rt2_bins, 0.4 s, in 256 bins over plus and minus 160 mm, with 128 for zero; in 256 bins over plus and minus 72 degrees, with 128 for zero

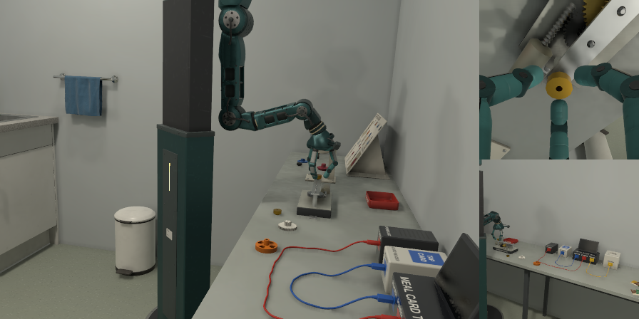R 296 -249 100, 0 0 -100, -78 63 0, 35, tips 0 -26 153, 22 13 152, -22 13 152. Base. Camera -785 -1303 453, 56 80 -21, 83 -56 4

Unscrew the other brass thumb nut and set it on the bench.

0 128 128 127 128 128 129 219 128 132 126 124 125 127 133 125 127 128 128 128
